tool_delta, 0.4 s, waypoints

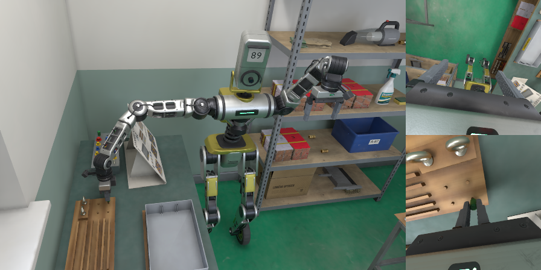R -372 1057 1019, 0 100 0, -20 0 98, 15. L 493 564 1017, 0 100 0, -98 0 -21, 110. Base. Camera 1109, 4 56 83, 100 -7 0

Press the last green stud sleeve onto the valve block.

R488631452500500550485 L500500500 B500500500
